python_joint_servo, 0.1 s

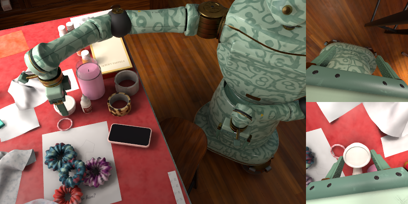R joints 117 63 -83 53 130 -125 84, 602 -578 807, -2 3 -100, -76 -65 0, 73. L joints 11 -1 -55 110 36 -130 98, 284 -15 484, 0 0 -100, 0 -100 0, 110. Torso joints 88. Camera 970 -63 1578, -53 -26 -81, -45 90 1
right.servo_j([2.034, 1.096, -1.442, 0.929, 2.271, -2.180, 1.460])
right.gripper.move(0.073)
left.servo_j([0.188, -0.016, -0.955, 1.924, 0.622, -2.266, 1.716])
left.gripper.move(0.110)
torso.move(0.088)

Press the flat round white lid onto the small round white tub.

right.servo_j([2.021, 1.103, -1.440, 0.941, 2.263, -2.162, 1.454])
right.gripper.move(0.058)
